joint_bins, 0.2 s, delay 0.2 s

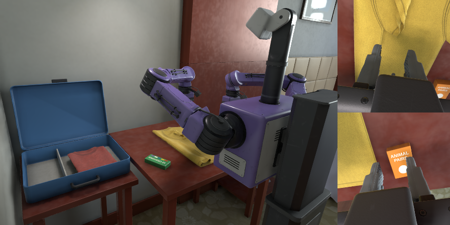R joints 121 62 76 131 -34 -111 103, 365 -190 199, -1 0 -100, 0 -100 0, 38. L joints 116 17 74 84 -33 -103 95, 507 16 210, 1 0 -100, 0 -100 0, 38. Torso joints 620. Base. Camera -354 710 587, 78 -54 -32, -56 -83 4

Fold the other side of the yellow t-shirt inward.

122 116 127 106 122 131 115 104 136 132 128 157 126 140 144 102 128 128 128 128
